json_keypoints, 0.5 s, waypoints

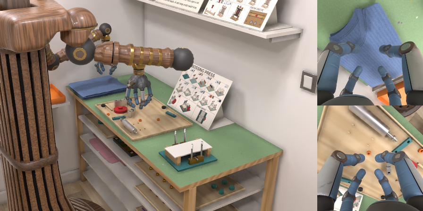R 532 -40 113, -1 -1 -100, 32 95 -1, 43, tips 0 -32 179, 31 0 179, 0 31 179, -31 0 179. L 665 508 136, 0 0 -100, 0 -100 0, 70, tips 0 45 179, 45 0 179, 0 -45 179, -45 0 179. Base. Camera -706 -1751 1030, 57 71 -40, 78 -62 1
{"right": {"points": [533.3, -39.4, 232.8, 522.4, -70.1, 113.0, 542.4, -9.9, 112.5], "thumb": [0.0, -32.0, 179.0], "index": [31.1, -0.4, 178.6], "middle": [-0.2, 31.0, 178.5], "ring": [-31.1, -0.3, 178.6]}, "left": {"points": [665.1, 508.2, 256.0, 665.3, 463.3, 135.9, 664.9, 553.5, 136.0], "thumb": [0.0, 45.0, 178.9], "index": [44.9, 0.0, 178.9], "middle": [0.0, -44.9, 178.9], "ring": [-44.9, 0.0, 178.8]}, "base": [0.0, 0.0, 0.000]}

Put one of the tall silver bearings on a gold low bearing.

{"right": {"points": [541.0, 49.3, 196.8, 534.0, 16.3, 77.1, 547.3, 80.6, 76.6], "thumb": [0.0, -32.3, 179.2], "index": [32.7, -0.4, 179.2], "middle": [-0.2, 32.8, 179.2], "ring": [-32.8, -0.3, 179.3]}, "left": {"points": [665.0, 508.6, 255.9, 665.2, 463.6, 135.9, 664.9, 553.6, 135.9], "thumb": [0.0, 44.9, 179.2], "index": [44.6, 0.0, 179.3], "middle": [0.0, -44.6, 179.3], "ring": [-44.6, 0.0, 179.3]}, "base": [-0.1, 0.0, 0.000]}
